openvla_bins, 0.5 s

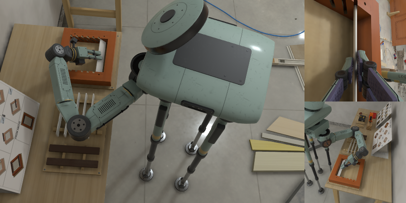R -275 -226 1672, 63 -6 78, 74 -27 -62, 7. Base. Camera 1451, 7 -44 -89

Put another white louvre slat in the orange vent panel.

121 124 118 129 127 128 26 128 128 128
